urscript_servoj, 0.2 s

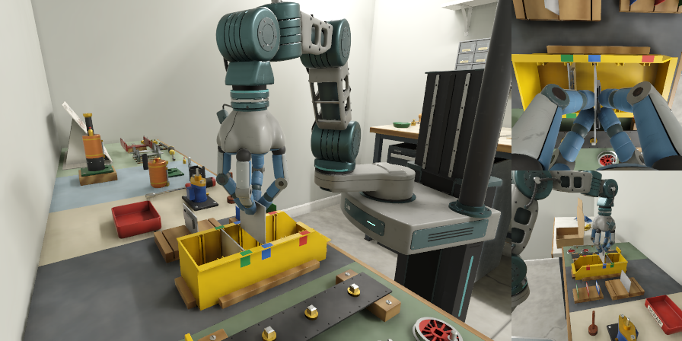R joints 9 -52 20 81 8 82 -117, 531 231 996, -2 -4 -100, -88 47 0, 10, tips 0 -13 157, 16 0 157, 0 15 157, -14 0 157. Torso joints 531. Base. Camera 644 684 1188, -25 -93 -28, -97 26 -1
servoj([0.1647, -0.9005, 0.3547, 1.4061, 0.1320, 1.4234, -2.0478])
rq_move(239)
set_thumb([0.000, -0.013, 0.157])
set_index([0.016, 0.000, 0.157])
set_middle([0.000, 0.015, 0.157])
set_ring([-0.014, 0.000, 0.157])
set_torso([0.531])
set_base([0.000, 0.000, 0.0000])

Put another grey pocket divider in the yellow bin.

servoj([0.1781, -0.9118, 0.3648, 1.4423, 0.1032, 1.3764, -2.0200])
rq_move(255)
set_thumb([0.000, -0.004, 0.153])
set_index([0.003, 0.000, 0.150])
set_middle([-0.001, -0.001, 0.149])
set_ring([0.000, 0.000, 0.150])
set_base([0.000, 0.000, 0.0005])
